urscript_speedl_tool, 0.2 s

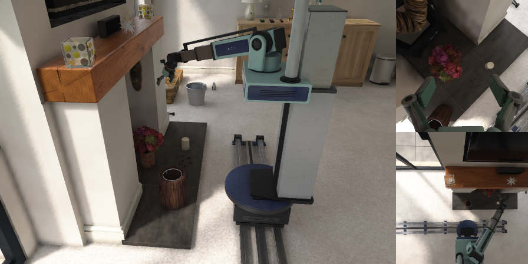R -241 697 1946, -37 87 34, 75 6 66, 96. Base. Camera 1395, 0 49 87, 100 1 0

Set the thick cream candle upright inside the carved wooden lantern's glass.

speedl(in_tool([-0.051, 0.006, 0.088, 0.00, 0.00, 0.00]), a=5)
rq_move(1)
set_base([0.000, 0.000, 0.00])
